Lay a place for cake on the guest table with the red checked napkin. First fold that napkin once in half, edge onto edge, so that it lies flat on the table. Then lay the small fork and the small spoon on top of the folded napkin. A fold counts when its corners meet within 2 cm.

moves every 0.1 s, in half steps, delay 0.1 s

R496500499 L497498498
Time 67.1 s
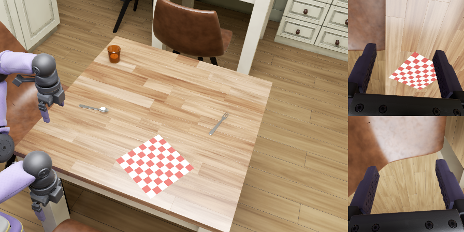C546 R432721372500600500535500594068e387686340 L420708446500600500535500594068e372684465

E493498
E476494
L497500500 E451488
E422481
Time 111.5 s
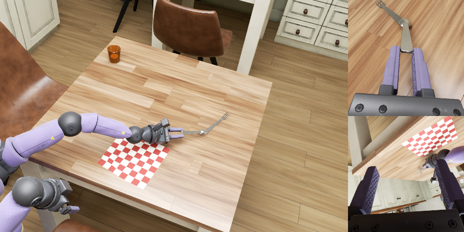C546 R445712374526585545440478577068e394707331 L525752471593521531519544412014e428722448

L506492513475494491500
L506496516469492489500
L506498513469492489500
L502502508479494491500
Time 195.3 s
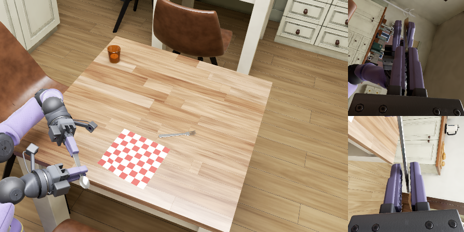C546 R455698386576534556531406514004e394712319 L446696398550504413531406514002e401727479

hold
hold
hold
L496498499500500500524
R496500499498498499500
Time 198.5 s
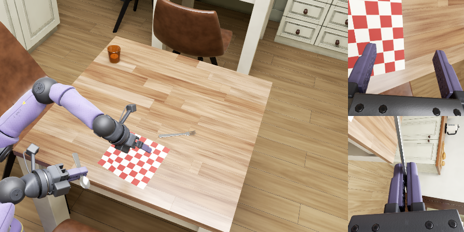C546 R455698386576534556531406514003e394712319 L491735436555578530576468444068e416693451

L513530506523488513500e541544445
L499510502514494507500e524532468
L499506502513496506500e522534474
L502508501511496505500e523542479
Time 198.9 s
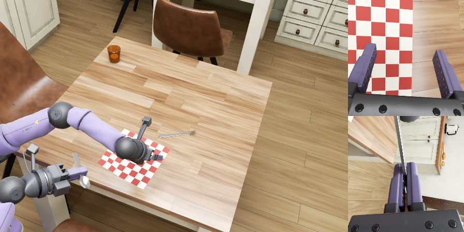C546 R455698386575534556531406514003e394712319 L497743439540575553585491447068e426701438

L499510502510494507500e523548479
L501508498511498505500e520550480
L503504492511500505500e521560475
Re503506502 L496508507508494505500e518568476
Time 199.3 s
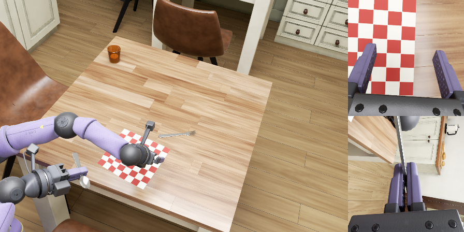C546 R455698386575534556531406514003e394712319 L499745439535572560586500449068e430710435

L490510512504492505500e511546483
L491504506
L493498500
hold
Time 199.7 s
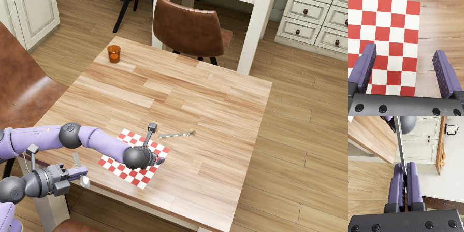C546 R455698386575534556531406514003e394712319 L499747440531571563588504453068e433718434

hold
L493526503501498498500
L491552506501496498500
L491552506
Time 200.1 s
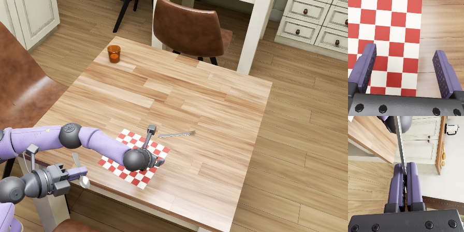C546 R455698386575534556531406514003e394712319 L499751440531570564588504453068e433720434

L491534503500498500500
L493522500
L493514500
L493508500
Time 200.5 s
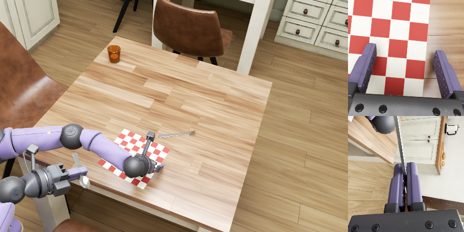C546 R455698386575534556531406514003e394712319 L498759441530570565589504455068e433721435

L493504500
hold
hold
L489500502e502496494
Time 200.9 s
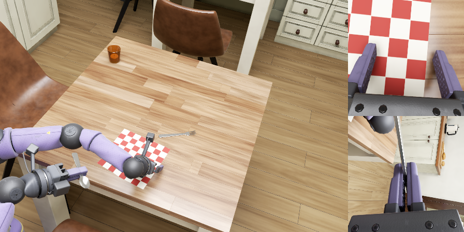C546 R455698386575534556531406514003e394712319 L498760441530570565589504455068e433721435

L482502505e497488505
L478502507
L477500509
L477496509
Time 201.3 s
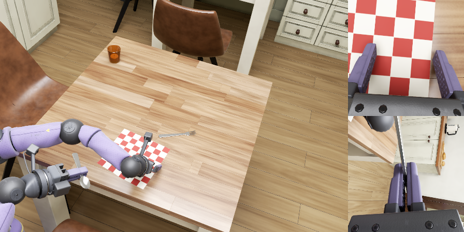C546 R455698386575534556531406514003e394712319 L496760442531570564589503454068e432719438

L480490508
L483484508
L481486507
Re500504500 L480486506e496486507
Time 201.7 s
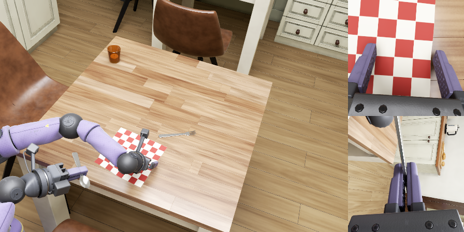C546 R455698386575534556531406514003e394712319 L493758444530570564589504454068e430717442

L478486507e497486505
L478486507e495490508
L480488508
L483492508
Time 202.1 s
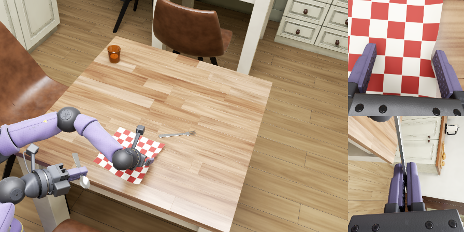C546 R455698386575534556531406514003e394712319 L489756446530570564589504454068e428714446

L484500506
L486508503e498496499
L492512502500500500477
L502508497
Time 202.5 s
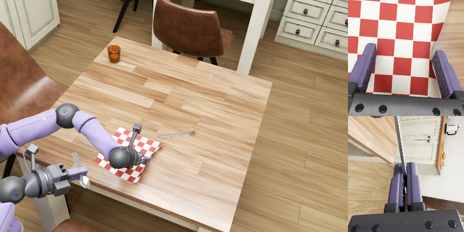C546 R455698386575534556531406514003e394712319 L487757447530570565589504454068e427713449

L513504492500500500460
L518502488
L518500488500500500479
L519498489
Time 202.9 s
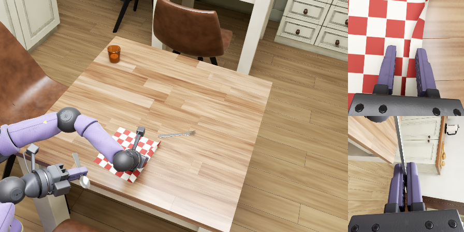C546 R455698386575534556531406514003e394712319 L490758445530570565589504455016e429713445

L518498488
L508498491
hold
hold
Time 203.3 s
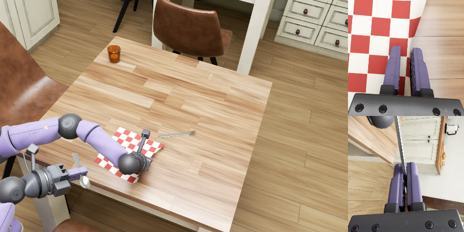C546 R455698386575534556531406514003e394712319 L494758443529571564589505455013e431715440

L496496499500500500487
hold
L496498499
hold
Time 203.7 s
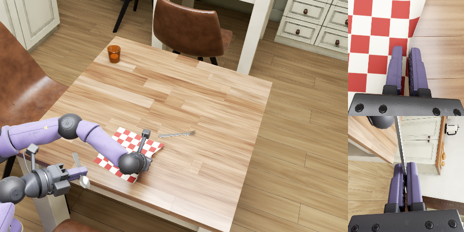C546 R455698386575534556531406514003e394712319 L494758443529571564589505454003e431715439

L494496501
L492490502499500497500
L489482502499500494500
L482472505497500493500
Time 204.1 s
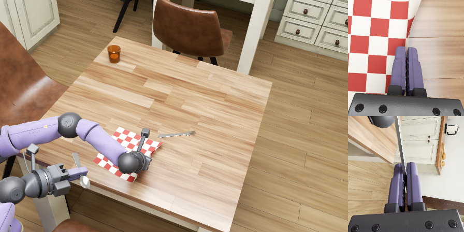C546 R455698386575534556531406514003e394712319 L494757443530570564589503454002e430714440

L478468507
L484478506498500499500
hold
hold
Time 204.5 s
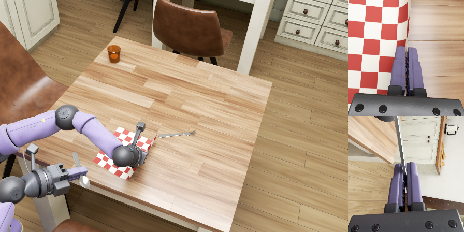C546 R455698386575534556531406514003e394712319 L491752445532571563589500454002e428711445

L496498499
hold
hold
hold
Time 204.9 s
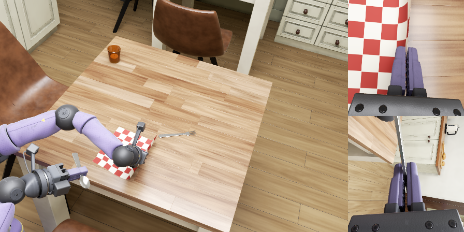C546 R455698386575534556531406514003e394712319 L491752445532571563589500454002e428711445

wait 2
L476478511
L454460523
L439462532500498500500
L432474534
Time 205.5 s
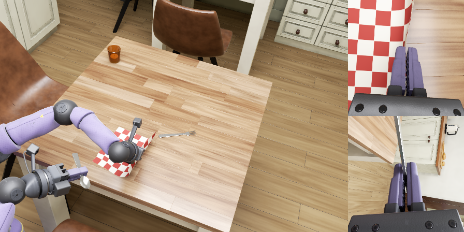C546 R455698386575534557531406514003e394712319 L487748447533571563589500454002e425708450

L430490538500498500500e468514556
L430506538500496500500
L434522535
L439532532
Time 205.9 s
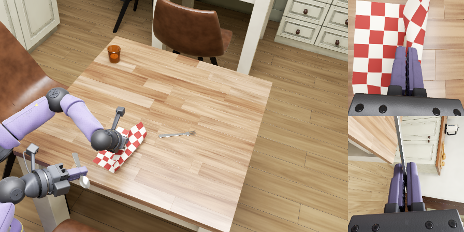C546 R455698386575534557531406514003e394712319 L472746455532571563589499455002e416710464

L447536525
L457538522
L468534515
L480526508
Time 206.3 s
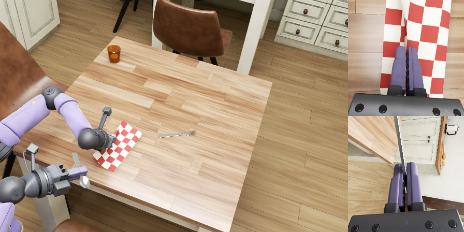C546 R455698386575534556531406514003e394712319 L461754461532571563590500456002e409718473

L491514503
L494504501500498500530
hold
hold
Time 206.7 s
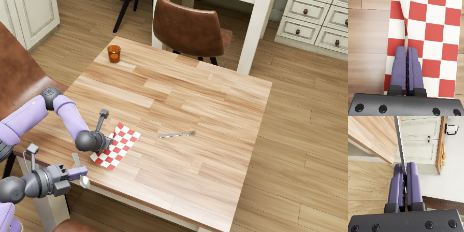C546 R455698386575534556531406514003e394712319 L459758462531571564590500456002e407720475

L498498499
hold
hold
hold
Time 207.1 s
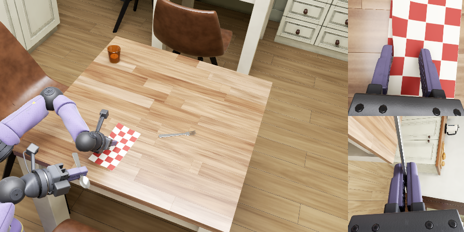C546 R455698386575534556531406514003e394712319 L459758462531571564590500457032e407720474

hold
hold
hold
L498496499
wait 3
L497486501
L497472501
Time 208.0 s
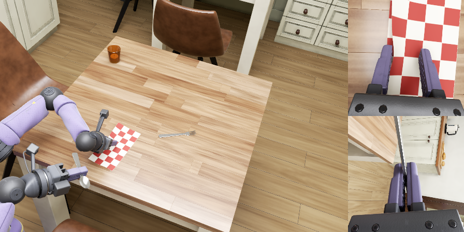C546 R455698386575534556531406514003e394712319 L459757462531571564590500457032e408720474

L503456502
L517446507500504500500
L552450515504518498500
L587458524507532497500
